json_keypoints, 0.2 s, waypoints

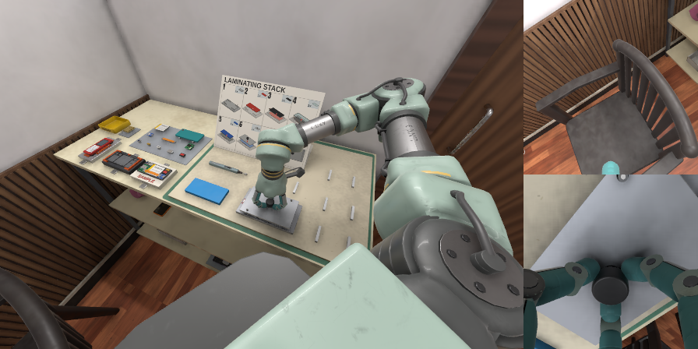R 379 -269 53, 3 -2 -100, -72 69 -4, 22, tips 0 -19 146, 16 9 146, -17 10 146. L 353 488 335, 79 20 -58, 35 -92 16, 142, tips 0 82 147, 71 -41 147, -71 -41 147. Base. Head -33 47. Camera 92 -45 577, 57 -38 -73, -55 -83 0
{"right": {"points": [375.1, -266.3, 173.3, 394.3, -283.1, 54.2, 364.0, -254.1, 52.6], "thumb": [0.0, -18.6, 146.4], "index": [16.3, 8.9, 146.5], "middle": [-17.2, 9.8, 145.8]}, "left": {"points": [258.1, 464.3, 404.5, 381.7, 413.6, 348.5, 324.6, 563.0, 322.0], "thumb": [0.0, 82.0, 146.6], "index": [71.1, -41.0, 146.5], "middle": [-71.1, -41.0, 146.5]}, "base": [0.0, 0.0, 0.000], "head": [-0.584, 0.816]}

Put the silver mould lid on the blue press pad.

{"right": {"points": [374.6, -266.8, 172.0, 388.6, -278.5, 52.6, 369.0, -259.7, 51.6], "thumb": [0.0, -14.6, 144.9], "index": [11.8, 6.4, 144.5], "middle": [-12.7, 7.9, 143.8]}, "left": {"points": [257.8, 464.4, 404.4, 381.5, 413.7, 348.6, 324.5, 563.1, 321.9]}, "base": [-0.1, 0.0, 0.000]}
